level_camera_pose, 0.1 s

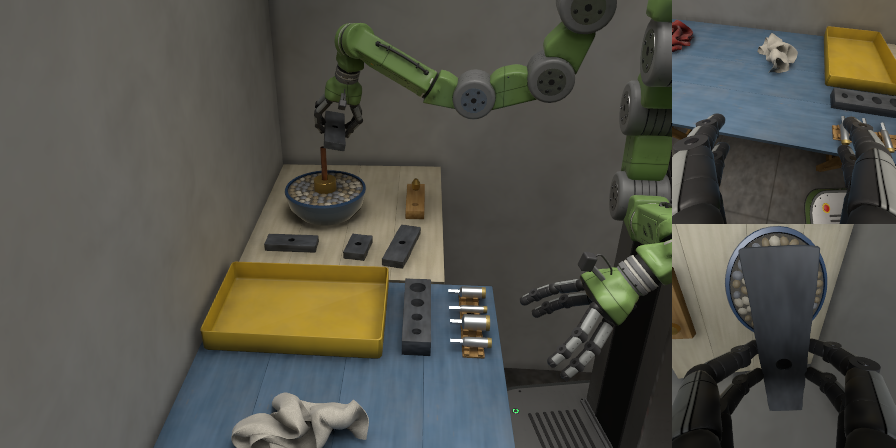R -28 623 1583, -22 94 25, -97 -23 0, 48, tips 18 -32 146, 18 32 146, -18 32 146, -18 -32 146. L 311 685 807, -76 65 -2, -3 -1 100, 126, tips 18 74 147, 18 -74 147, -18 -74 147, -18 74 147. Base. Camera 856, -2 50 87, 100 4 0
R493656646478594525403477500048t500500500i500500500m500500500r500500500 L578671452424565498497499600126t500500500i500500500m500500500r500500500 B500500500

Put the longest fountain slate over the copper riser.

R488654639478594526404474510033t500522493i500468489m500468489r500532489 L578671451424565498497499600126
